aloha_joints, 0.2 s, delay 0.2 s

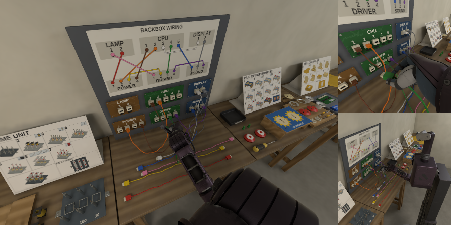R joints -5 14 13 119 -12 -67 89, 464 -344 1086, 70 12 -71, 18 -98 1, 7, tips 16 24 105, 13 51 106, 6 38 52, -8 36 47, -18 35 43. Torso joints 901. Base. Head -40 43. Camera 113 -56 1628, 56 -47 -68, -64 -77 0
[-0.088, 0.239, 0.229, 2.079, -0.207, -1.177, 1.554, 0.09, 0.016, 0.024, 0.105, 0.013, 0.051, 0.106, 0.006, 0.038, 0.052, -0.008, 0.036, 0.047, -0.018, 0.035, 0.043, 0.901, 0.000, 0.000, 0.000, -0.697, 0.752]

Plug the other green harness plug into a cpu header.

[0.212, 0.228, 0.317, 1.820, -0.400, -1.284, 1.606, 0.00, 0.017, 0.049, 0.095, 0.017, 0.026, 0.094, 0.006, 0.037, 0.053, -0.009, 0.036, 0.047, -0.018, 0.035, 0.043, 0.901, 0.000, 0.000, 0.000, -0.696, 0.752]
